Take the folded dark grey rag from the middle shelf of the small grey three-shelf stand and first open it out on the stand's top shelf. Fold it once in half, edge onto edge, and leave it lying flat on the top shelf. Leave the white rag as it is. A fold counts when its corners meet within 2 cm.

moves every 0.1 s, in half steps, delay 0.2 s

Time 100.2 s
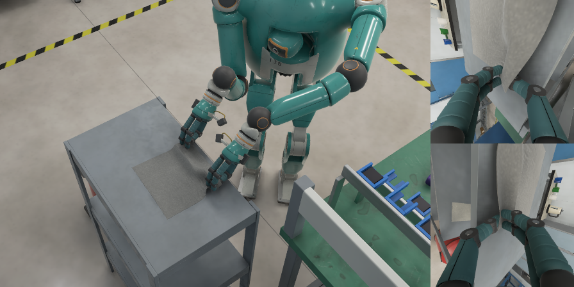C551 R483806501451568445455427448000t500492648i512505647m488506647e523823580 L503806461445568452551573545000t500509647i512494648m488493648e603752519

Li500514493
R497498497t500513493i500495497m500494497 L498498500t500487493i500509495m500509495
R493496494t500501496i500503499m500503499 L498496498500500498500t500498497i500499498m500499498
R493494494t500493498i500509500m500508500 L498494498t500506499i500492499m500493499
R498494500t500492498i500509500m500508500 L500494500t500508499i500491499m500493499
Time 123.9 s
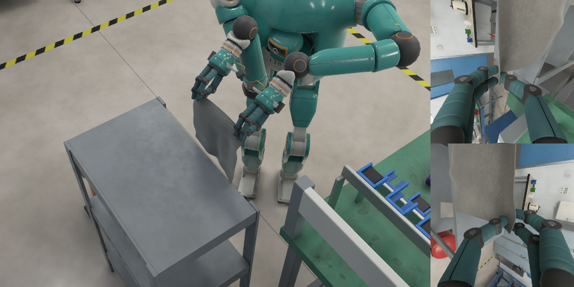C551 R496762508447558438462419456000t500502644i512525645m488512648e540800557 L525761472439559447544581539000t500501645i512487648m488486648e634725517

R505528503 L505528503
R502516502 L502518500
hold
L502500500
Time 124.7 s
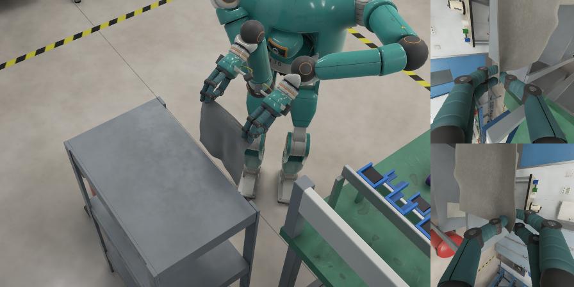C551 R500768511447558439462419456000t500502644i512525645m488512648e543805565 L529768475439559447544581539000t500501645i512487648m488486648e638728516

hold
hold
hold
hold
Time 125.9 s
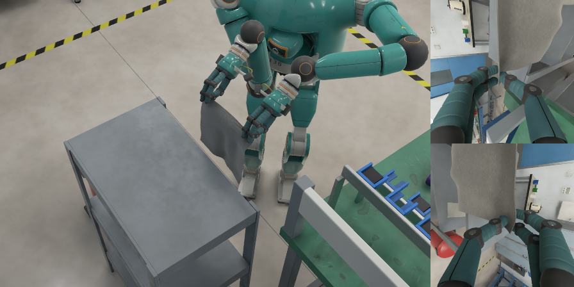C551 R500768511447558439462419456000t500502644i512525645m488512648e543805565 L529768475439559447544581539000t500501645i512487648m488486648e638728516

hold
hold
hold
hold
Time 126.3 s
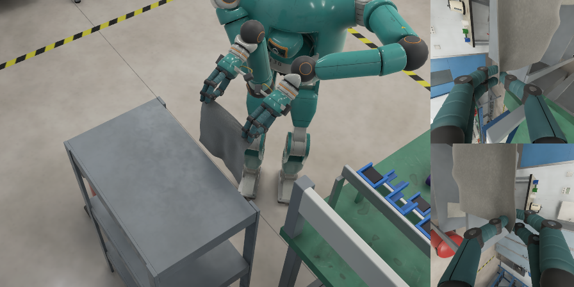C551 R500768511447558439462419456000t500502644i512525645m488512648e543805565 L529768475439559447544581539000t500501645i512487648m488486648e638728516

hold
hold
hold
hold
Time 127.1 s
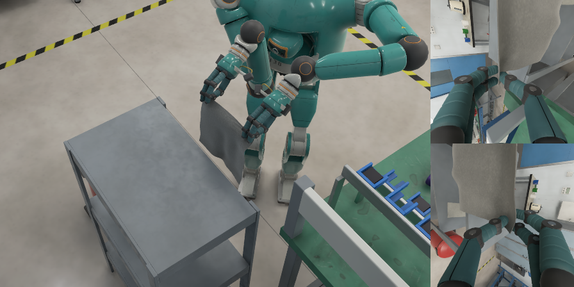C551 R500768511447558439462419456000t500502644i512525645m488512648e543805565 L529768475439559447544581539000t500501645i512487648m488486648e638728516

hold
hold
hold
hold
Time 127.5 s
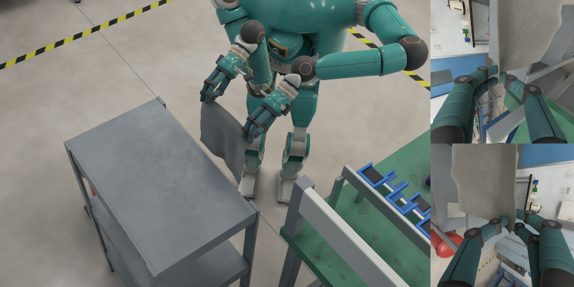C551 R500768511447558439462419456000t500502644i512525645m488512648e543805565 L529768475439559447544581539000t500501645i512487648m488486648e638728516

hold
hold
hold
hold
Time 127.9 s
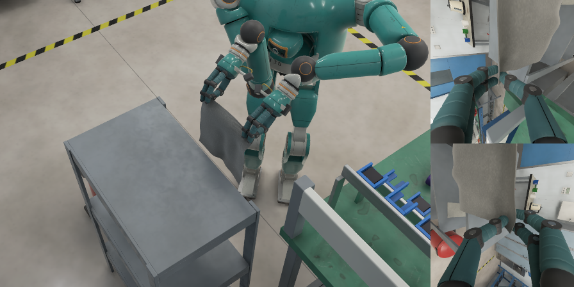C551 R500768511447558439462419456000t500502644i512525645m488512648e543805565 L529768475439559447544581539000t500501645i512487648m488486648e638728516

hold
R489504493 L490504491
R481510485 L477510482
R468514478 L463514473
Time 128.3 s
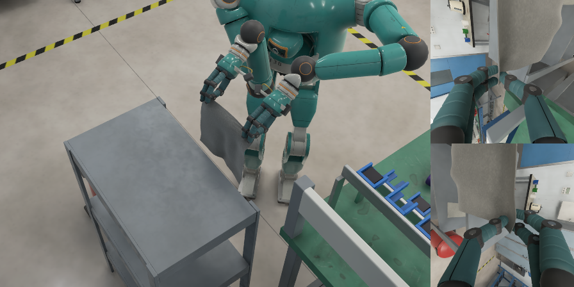C551 R500768511447558439462419456000t500502644i512525645m488512648e543805565 L529768475439559447544581539000t500501645i512487648m488486648e638728516

R459512472 L454512467
R452508468 L448508466
R448504466 L449504464498500500500
R445502463 L449502464
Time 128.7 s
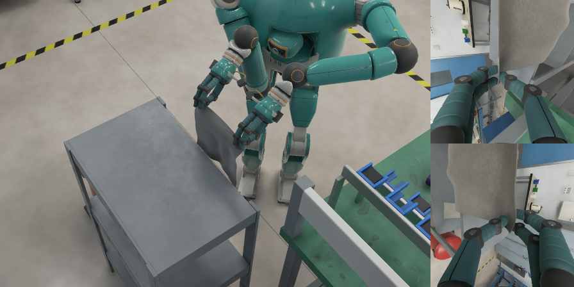C551 R495770507447558439461419456000t500502644i512525645m488512648e540806564 L523770471439559447544581539000t500501645i512487648m488486648e630730515

R443502462 L450502466
R445506463 L450506466
R446514465 L450514466500500502500
R452530468498500502500 L456530469497500503500
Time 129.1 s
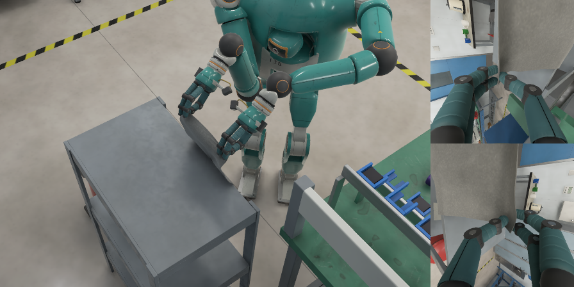C551 R483771499446559439462419456000t500502644i512525645m488512648e533805559 L511771462439559447545581539000t500501645i512487648m488486648e617733516

R459544472 L463544473
R467554476495498503500 L470550477497500503500
R470556479 L472554479497500503500
R471560481497500503500 L474558480497500503500
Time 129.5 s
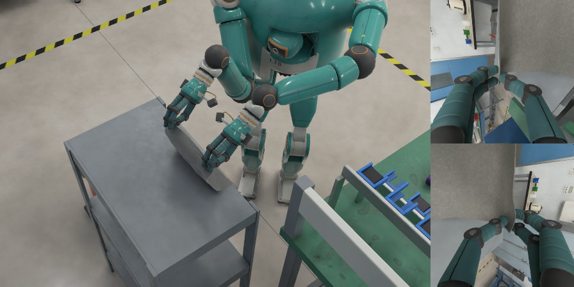C551 R473777492446558439462418456000t500502644i512525645m488512648e528807559 L501777455438558446544582538000t500501645i512487648m488486648e604739519

R473558484495500503500 L477556482497500503500
R480548487 L484546488
R490534491 L492534492498498502500
R495520497 L497518495
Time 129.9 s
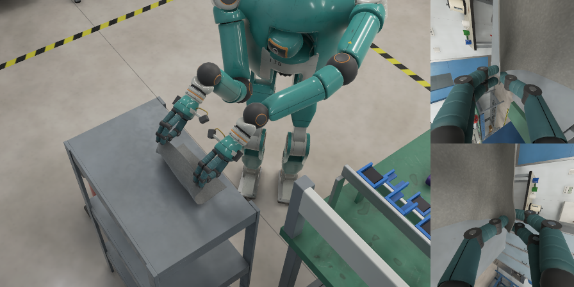C551 R467790488445555437464416459000t500502644i512525645m488512648e526813566 L495789451437555446542583536000t500501645i512487648m488486648e595749522

L498508498500500500500
hold
hold
R503502505 L509498506500500498500
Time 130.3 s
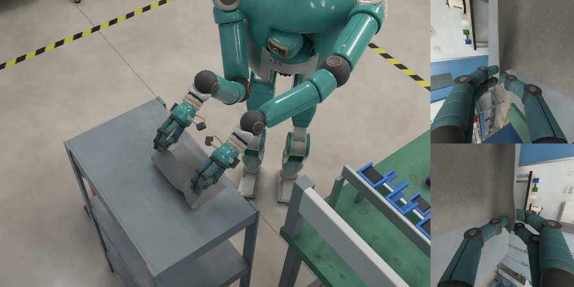C551 R465794487445554436464416459000t500502644i512525645m488512648e525815568 L493794450437554445541584535000t500501645i512487648m488486648e591753524

R506502508502500498500 L517498514503500497500
R513502513505500497500 L530500523503500497500
R518504519505500495500 L536504531505498495500
R523510524508500494500e508504510 L539510534508498494500
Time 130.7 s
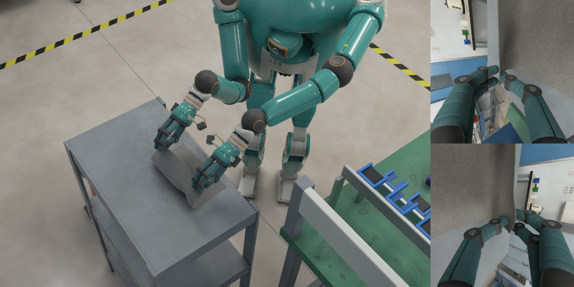C551 R466795487445554437464416459000t500502644i512525645m488512648e526815569 L494794451437555445542583536000t500501645i512487648m488486648e594751522

R525514526508500494500e499510514 L538516533508500492500
R527522527508502492500e494514517 L535524528509500490500
R527530527510502492500e500514518 L530532523509500490500
R522528521510500494500 L523530518508500492500
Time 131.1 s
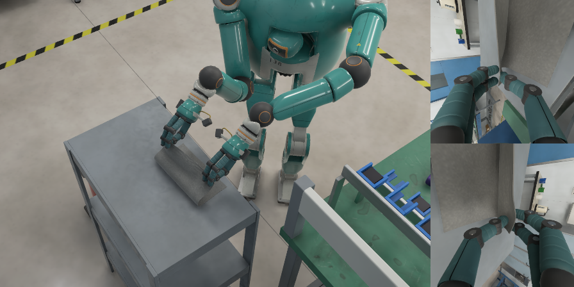C551 R470796491448559439461420455000t500502644i512525645m488512648e527816571 L502795458440560447545580539000t500501645i512487648m488486648e605747518

R515528516508500494500 L520528513506500493500
R510522510 L514522509503500495500
R506516508503500497500 L509516506503500497500
R503508505 L505508503
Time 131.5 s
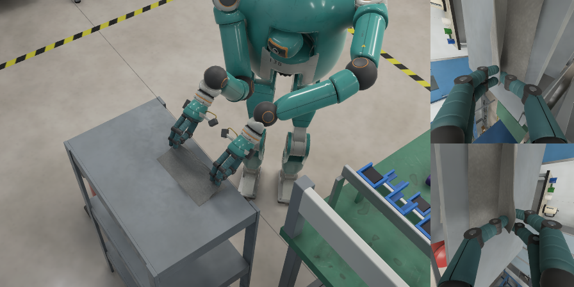C551 R476803497451567444457425450000t500502644i512525645m488512648e528818574 L508802463444567451550575544000t500501645i512486648m488486648e609748517

hold
L502502498
hold
hold
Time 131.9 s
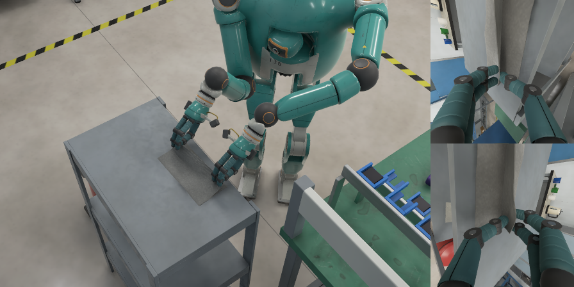C551 R477805498452568445456427448000t500502644i512525645m488512648e529819576 L509805464445568452551573545000t500501645i512486648m488486648e610748516

R505502503500502498500 L502502498500498498500
R510504509502502498500 L504504499503498497500
R514504511503500497500 L506504499
R512504511503500497500e495504505 L504504499502500498500
R507502506e489504504
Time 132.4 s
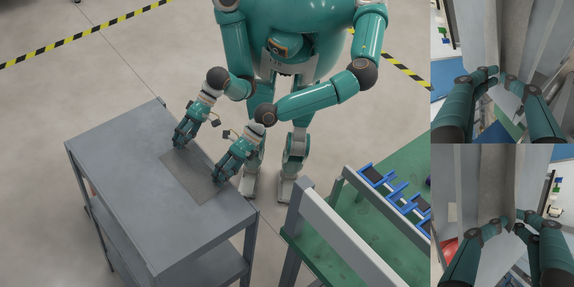C551 R479805499453569446455428448000t500502644i512525645m488512648e530819576 L509805464446569452552572546000t500501645i512486648m488486648e609748517

Rt500511494
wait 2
R498500500500500502500t500508495i500495499m500485494 Lt500488493i500513495m500513495
R498498500t500497499i500494500m500493496 L500496498t500499497i500507497m500507497
R498494500498500502500t500484501i500493501m500502498 L500494498498500500500t500512500i500499499m500500499
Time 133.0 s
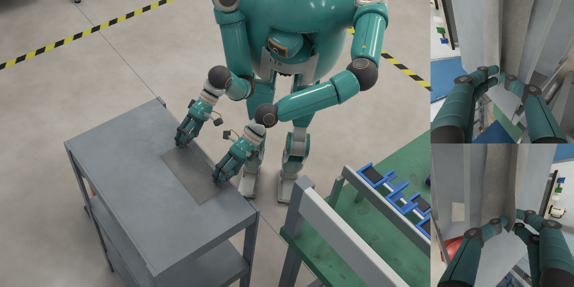C551 R480806500453570446454429447000t500502644i512525645m488512648e530820577 L509806464446570453552572546000t500501645i512486648m488486648e609748517

R496492499t500481502m500506499 L500492498t500516500i500497499m500497499
R500496502t500482502i500495501m500507500 L500496500t500515501i500495500
R502496502t500492501i500498501 L502496502t500508500
Ri500499500m500501500 Lt500502500
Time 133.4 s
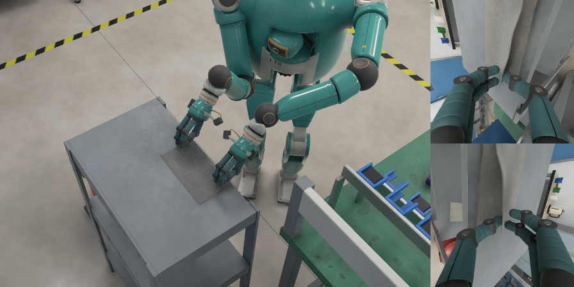C551 R480805500453569445455428448009t500489645i512519646m488513646e529820577 L510805463446569452552572546008t500511645i512486647m488486646e609748517

Rt500501500
hold
hold
R508502508 L507500504
R516502518502500500500 L517500506502502500500
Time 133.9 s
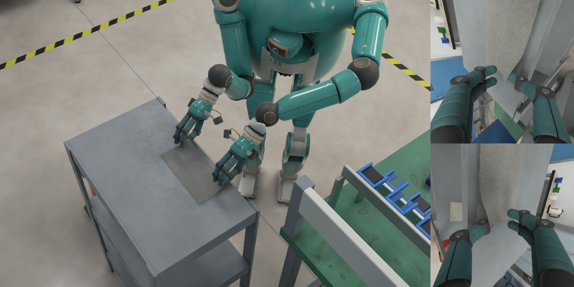C551 R480804500453569445455428448018t500482645i512517646m488517647e530820577 L510804464446569452552572546018t500518645i512483647m488483646e610747516

R523500526 L530498511
R530494531e504510519 L540494515
R539484536e494510517 L551484520
R543472535e505502507 L556472525
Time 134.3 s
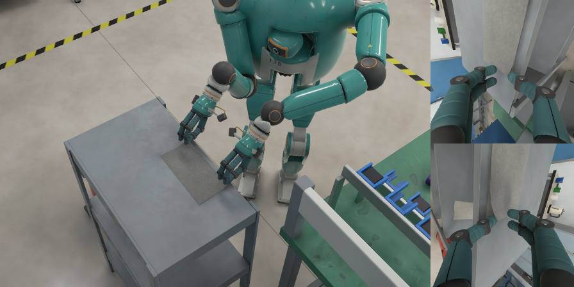C551 R484804505453569446455428447018t500482645i512517646m488517647e532820579 L515804466446570453553572546018t500518645i512483647m488483646e614747515

R547458529 L555454527
R546450523 L554448525
R534452514 L541454520
R521464507 L528468513
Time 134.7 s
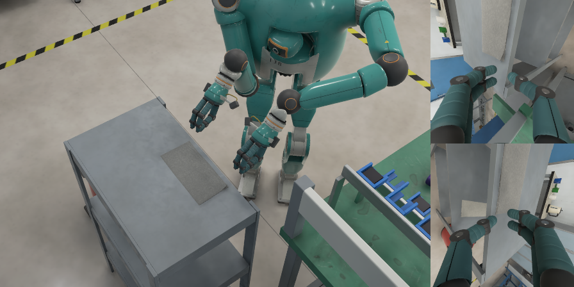C551 R493797512453569446455428447018t500482645i512517646m488517647e533821581 L527796471446569453553572545018t500518645i512483647m488483646e628741514

R510482502 L513482507
hold
hold
hold
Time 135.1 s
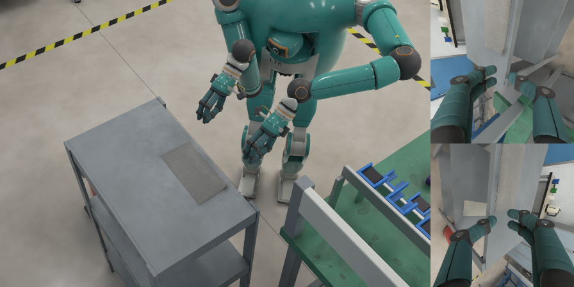C551 R498791513453569446455428447018t500482645i512517646m488517647e536817576 L532790474446570453553572546018t500518645i512483647m488483646e635736515

hold
hold
hold
hold
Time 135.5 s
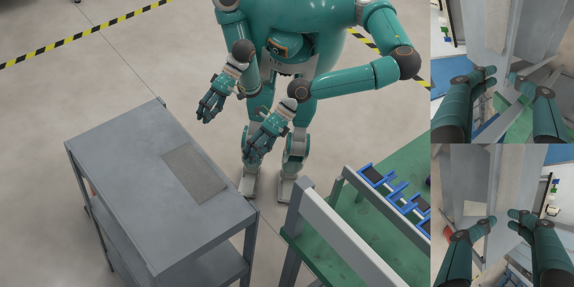C551 R498791513453570446455428447018t500482645i512517646m488517647e536817576 L532790474446570453553572546018t500518645i512483647m488483646e635736515

hold
hold
hold
hold
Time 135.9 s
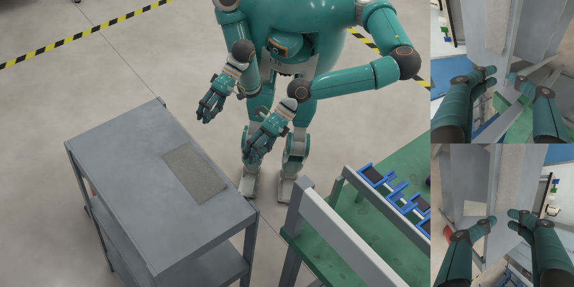C551 R498791513453570446455428447018t500482645i512517646m488517647e536817576 L532790474446570453553572546018t500518645i512483647m488483646e635736515

done
